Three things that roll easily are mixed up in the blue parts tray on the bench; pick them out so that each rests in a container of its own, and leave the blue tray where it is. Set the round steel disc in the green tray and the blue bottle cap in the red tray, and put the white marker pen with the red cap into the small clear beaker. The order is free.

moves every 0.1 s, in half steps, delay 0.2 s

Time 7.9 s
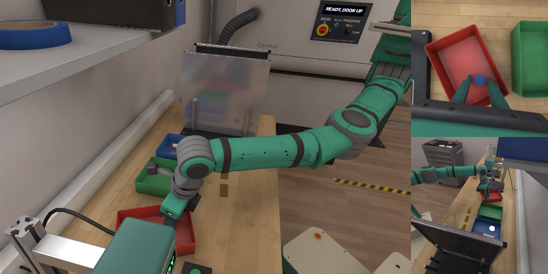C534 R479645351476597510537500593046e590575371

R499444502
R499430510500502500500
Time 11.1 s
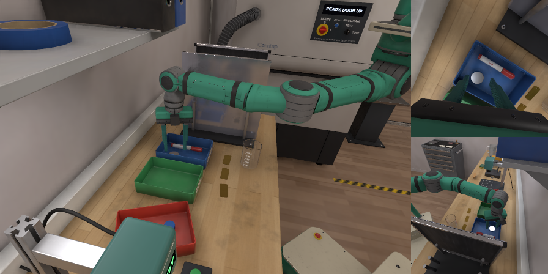C534 R475640434500600500599500515062e566568403

R496526499
R498516499
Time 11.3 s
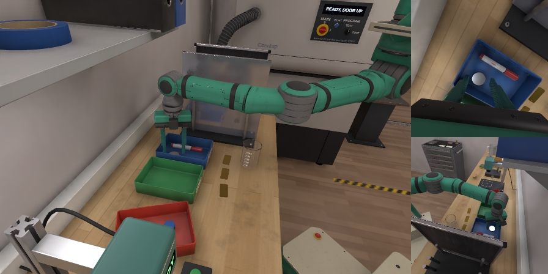C534 R474644433500600500599500516062e566570404

R500506500
hold
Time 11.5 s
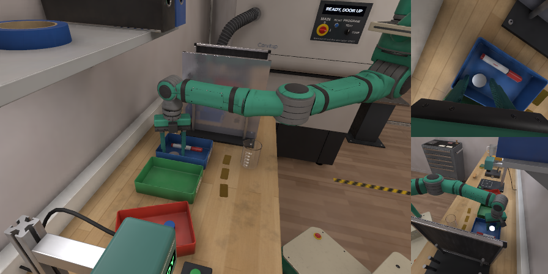C534 R473646433500600500599500516062e566572405

hold
R500500500500500500460
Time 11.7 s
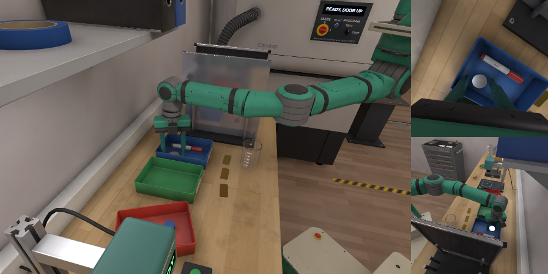C534 R473647433500600500599500516062e566572404

R500500500500500500460
R500500500500500500460
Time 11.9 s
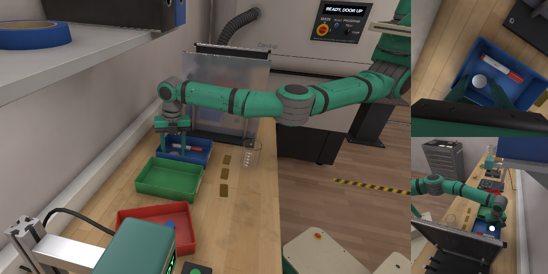C534 R473647433500600500599500516062e566572404

R500498500500500500490
R500498500500500500490
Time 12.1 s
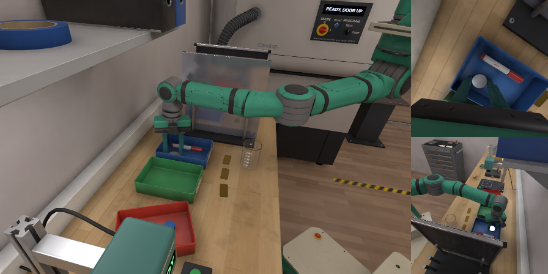C534 R473647433500600500599500516043e566572404

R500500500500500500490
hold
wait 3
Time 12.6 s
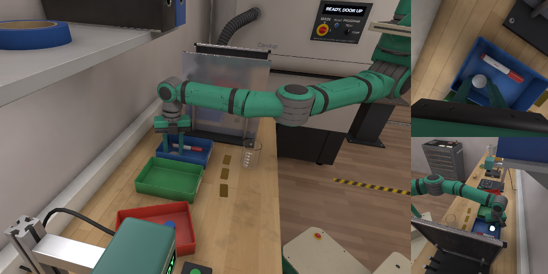C534 R473647433500600500599500516043e566572404

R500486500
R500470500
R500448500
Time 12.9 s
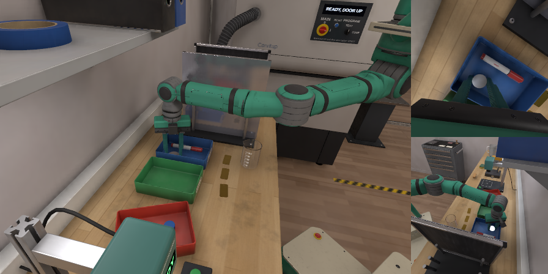C534 R473646433500600500599500516043e566571404

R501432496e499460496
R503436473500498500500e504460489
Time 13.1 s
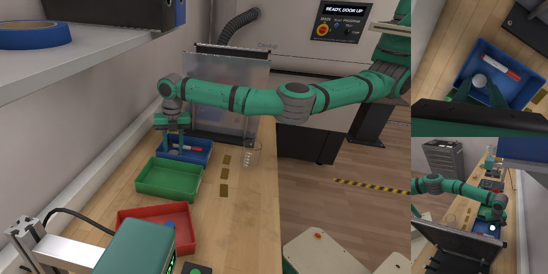C534 R473640433500600500599500516044e566569404

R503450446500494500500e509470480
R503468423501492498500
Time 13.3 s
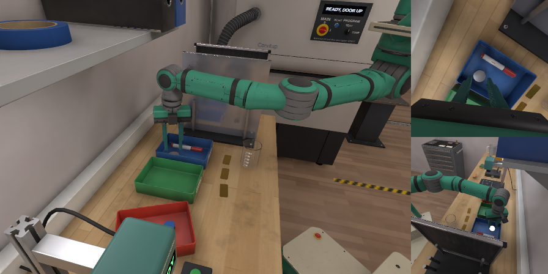C534 R474633431500600500599500517043e566564402

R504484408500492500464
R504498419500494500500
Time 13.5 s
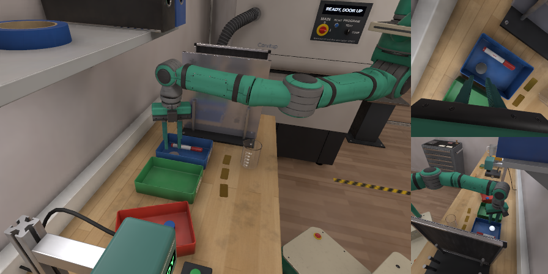C534 R474629422500600500598500520033e568562400

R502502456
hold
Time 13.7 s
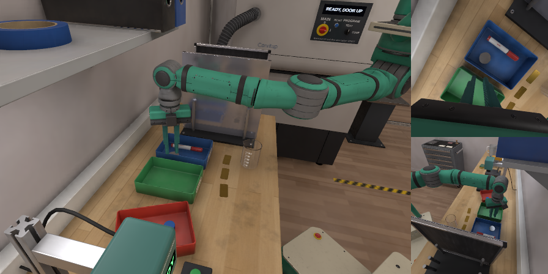C534 R474629413500600500597500522000e570562396

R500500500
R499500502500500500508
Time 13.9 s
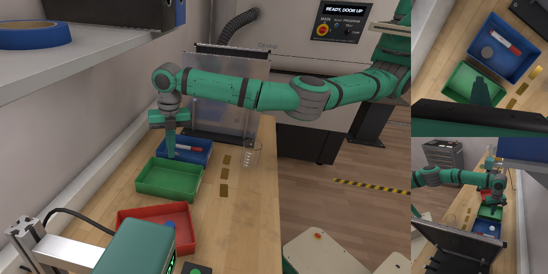C534 R474629412500600500597500522000e570562396

R500498513504502501500
R500498525508504501518
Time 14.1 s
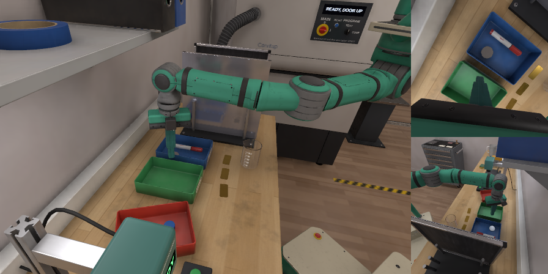C534 R474629412500600500597500522006e570562396

R499496535516510501500
R497498546524514504521
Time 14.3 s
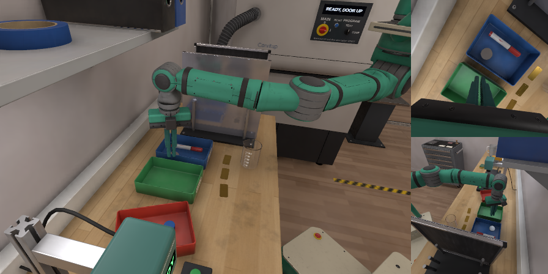C534 R474629414500600503598500521024e570563396

R498498550528516505500
R499502554530516504516
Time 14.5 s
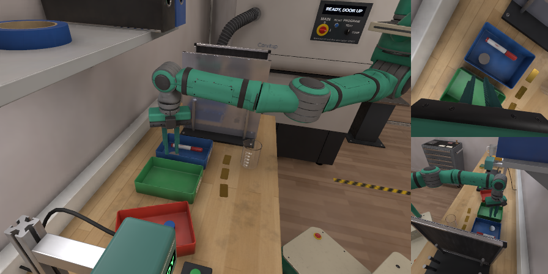C534 R474628419499599512599499516045e570565395

R497508552528514503500
R497516546522512503500
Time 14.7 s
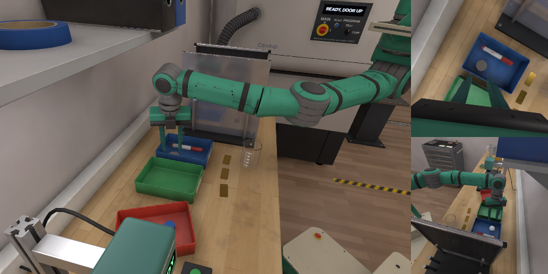C534 R474629425499597523600499509061e570568395

R499530540514508503500e498524506
R499542534e498522506
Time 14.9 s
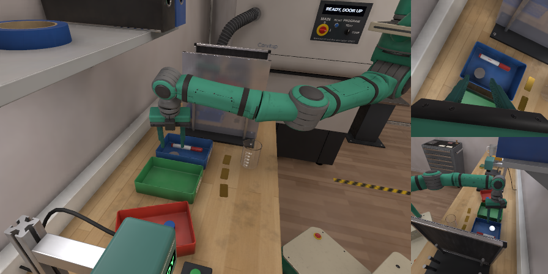C534 R473630430499595532600500504061e570571396

R500538519
R500524506
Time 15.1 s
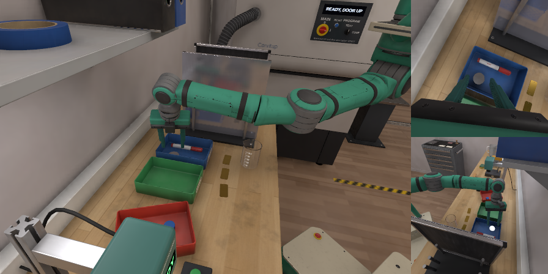C534 R473635434499594534600500503061e570573397

R500512500
hold
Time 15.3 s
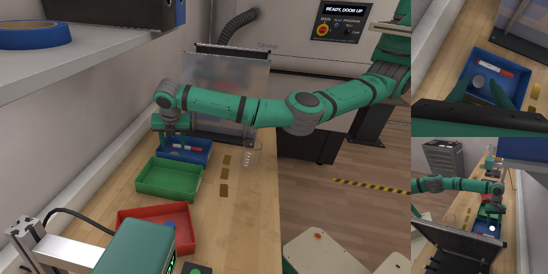C534 R473638435499594534600500503061e570575397

R500500500
hold
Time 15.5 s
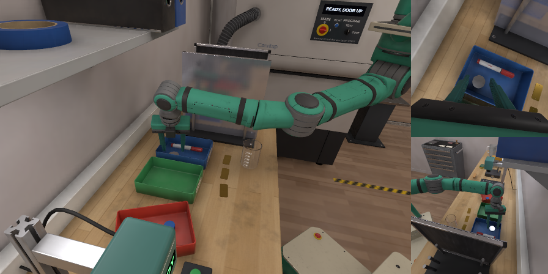C534 R473638435499594534600500503061e570576397

hold
R500510500
R497522501
R497530501501500498500
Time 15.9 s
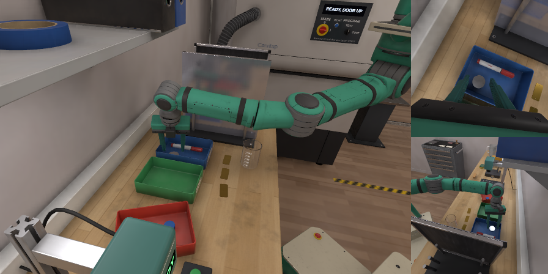C534 R473639435499594534600500503061e570576397

R499530502
R500522500
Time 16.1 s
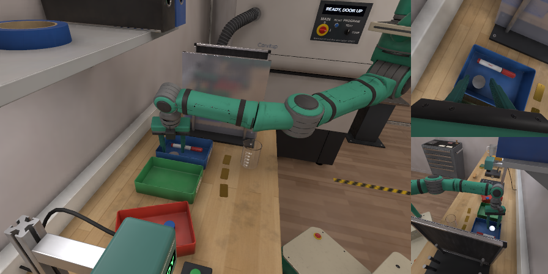C534 R473642435499594534600500503061e570578398

R500512500
R500506500
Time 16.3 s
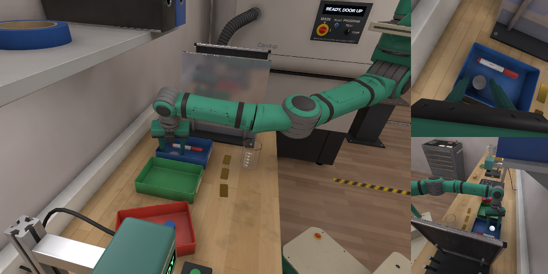C534 R473645435500594534600499503061e570579399

hold
hold
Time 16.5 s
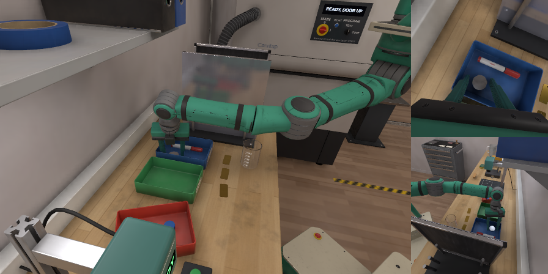C534 R473646435500594534600499503061e570580399

R500498500500500500460
R500498500500500500460
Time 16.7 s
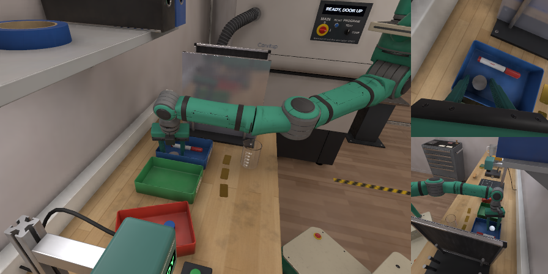C534 R473646435499594534600499503061e570580399

R500500500500500500460
R500500500500500500490
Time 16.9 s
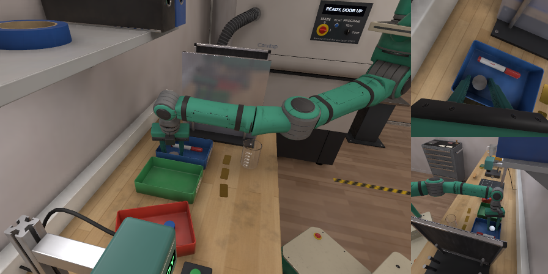C534 R473646435499594534600500503043e570579399

R500500500500500500490
R502500501500500500490
hold
R500500500
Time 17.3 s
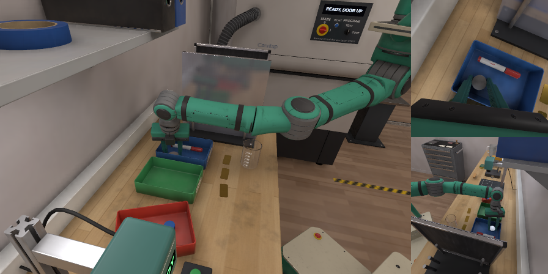C534 R473646435499594534600500503043e570580399

hold
hold
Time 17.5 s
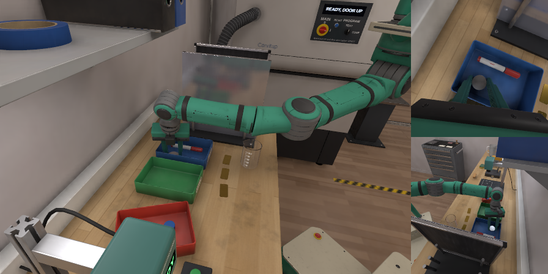C534 R473646435499594534600500503043e570580399

hold
R500492500
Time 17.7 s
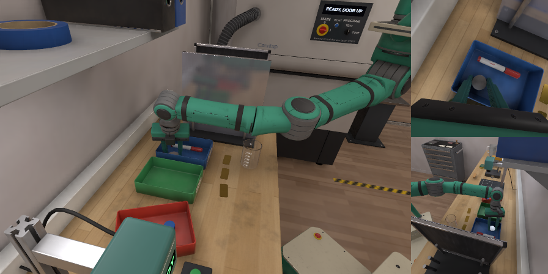C534 R473646435499594534600500503043e570580399

R500480500
R500460500
R501444498500498500500e499466491
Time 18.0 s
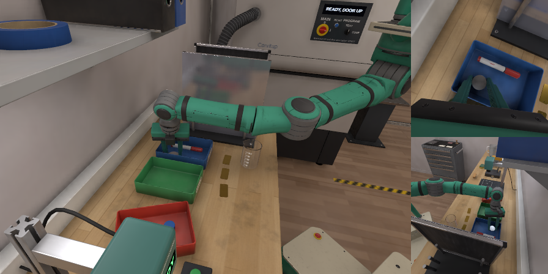C534 R473645435499594534600500503043e570579398

R500438487500492500500
R501440473500484500500
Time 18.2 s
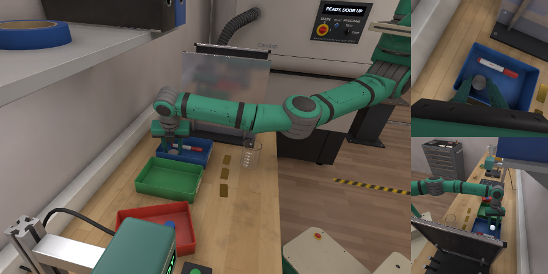C534 R473640435499594534600500503043e570575397

R501456452500476500500
R502472433500470500500
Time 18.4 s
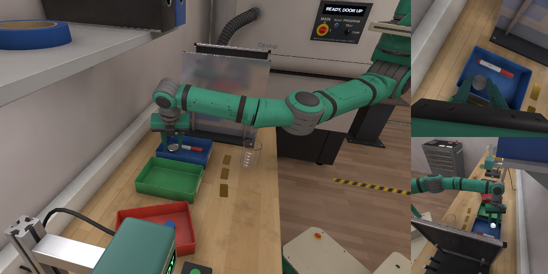C534 R473633433498594534600500508043e571572395

R503486423500466500500
R503494421500464500500e536496451
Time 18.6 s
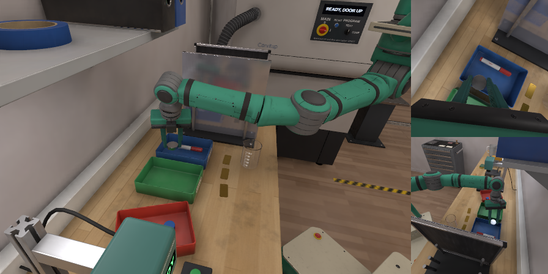C534 R473629427494594533598500518043e574571390

R503502421500464500500e534498455
R503508423500466500500e532504460
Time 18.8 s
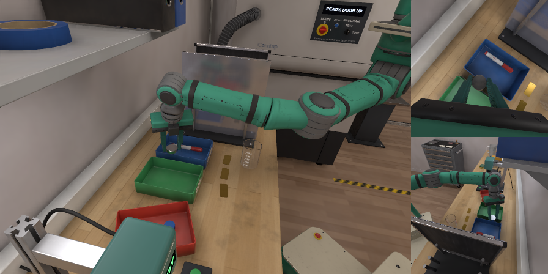C534 R473628418489594532595500531043e578571384

R502520431500470500500
R501530441499474502500
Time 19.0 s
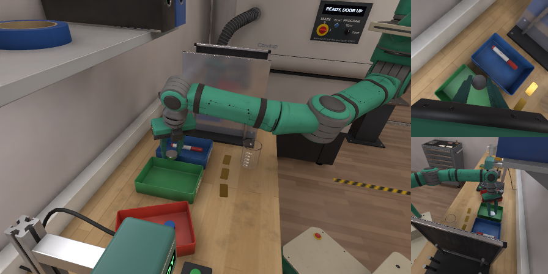C534 R474628409485594530590500544043e581571380

R500546462499484502500
R501554484500492500500
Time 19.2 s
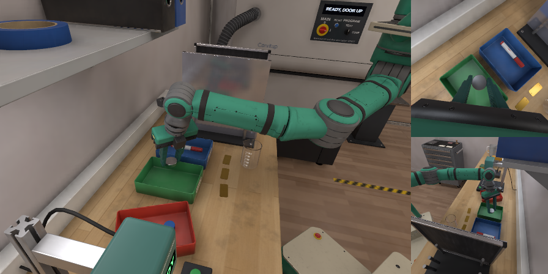C534 R474631402482594529584500554043e584574377

R502554494
R501540498e502516501
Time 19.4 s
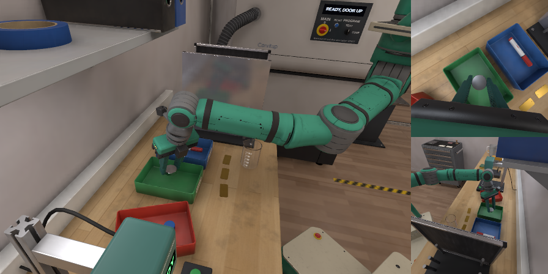C534 R474637398480594528582500558043e585577377

R500528500
R500516500500500500515
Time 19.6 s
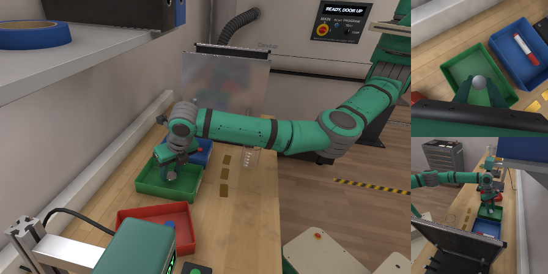C534 R474643398480594528581500558043e585580377

hold
hold
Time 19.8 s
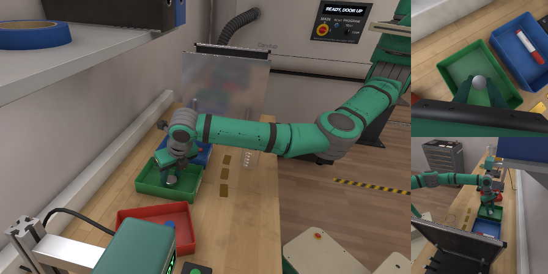C534 R474645398480594528581500558043e585581377

hold
R500500500
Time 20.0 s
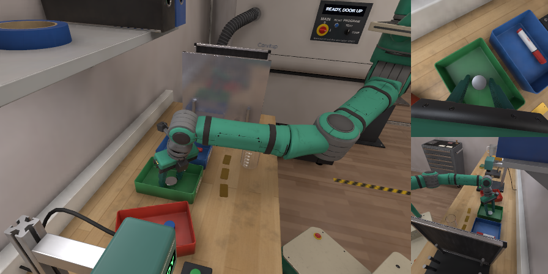C534 R474646398480594528581500558058e585581377

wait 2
R500488500
R500472500
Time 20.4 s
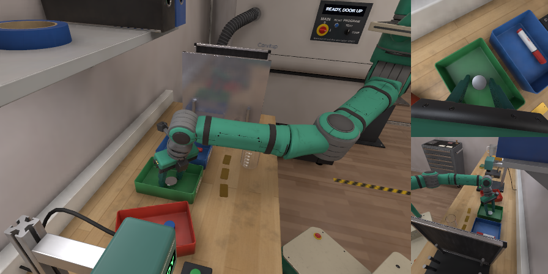C534 R474646398480594528581500558058e585581377

R499448502
R499434508498498499500
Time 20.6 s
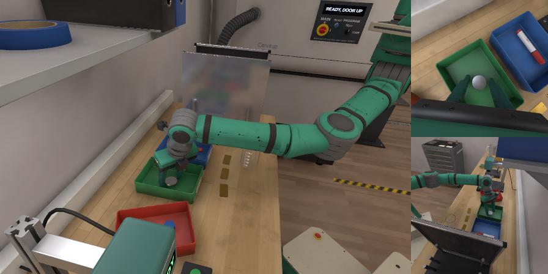C534 R474643398480594528581500558058e585579377

R499440527498492499500e497464495
R499454548497484497493
